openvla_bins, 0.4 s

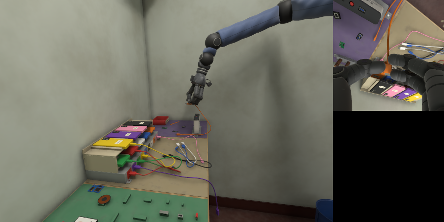R 140 -43 951, -32 94 13, 24 21 -95, 6, tips 0 -17 159, 15 8 161, -15 14 160. Base. Camera 1200, -5 -97 -23

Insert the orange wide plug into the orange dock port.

78 191 135 131 96 104 0 128 128 128 128 128 128 128 128 128 128 128 128
